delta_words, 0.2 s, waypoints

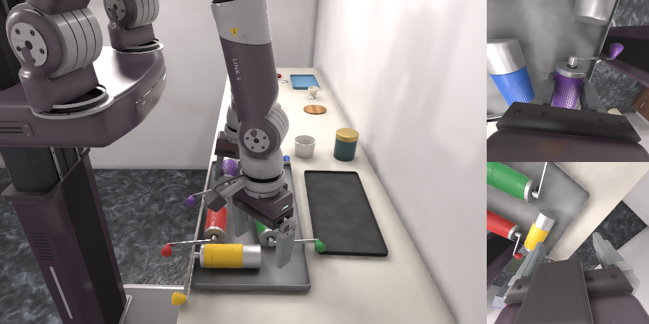R 28 452 474, 0 100 0, 68 0 -73, 94. L -46 533 813, -21 98 1, -98 -21 3, 47. Base. Camera 576, 0 51 86, 100 1 0

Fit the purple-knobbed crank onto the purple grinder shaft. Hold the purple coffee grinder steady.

R up 1 tipaway 0 L right 6 down 12 tipright 1 close 10 B500501500
